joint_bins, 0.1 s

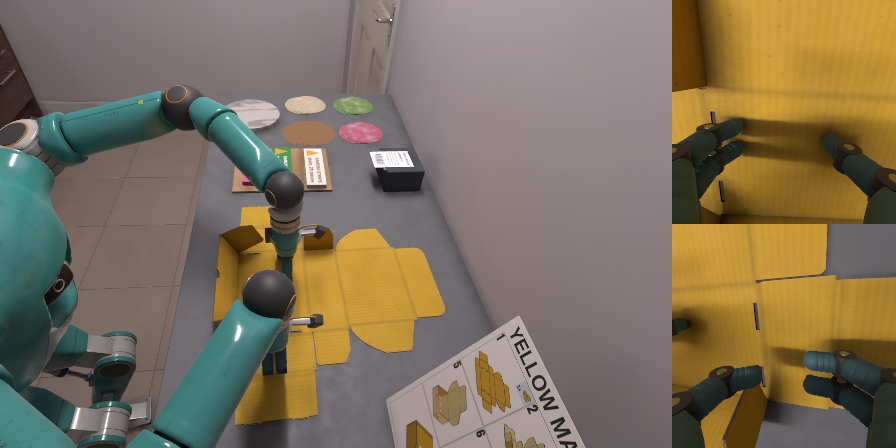R joints 104 77 -59 104 -78 84 -31, 529 -194 844, 3 24 -97, -10 -96 -25, 33, tips 0 -27 130, 12 24 131, -12 24 131. L joints 135 35 -98 70 -69 79 -36, 583 -7 819, 0 1 -100, -11 -99 -1, 74, tips 0 45 145, 12 -46 146, -12 -46 146. Torso joints 315. Base. Camera 495 -587 1537, 23 68 -69, 97 -25 8

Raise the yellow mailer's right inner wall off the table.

121 139 131 128 133 126 116 60 128 129 127 128 128 128 128 128 128 128 128 128 128 128 128 128 149 128 128 128 128 128 128 128 128 128 128 128 128 128
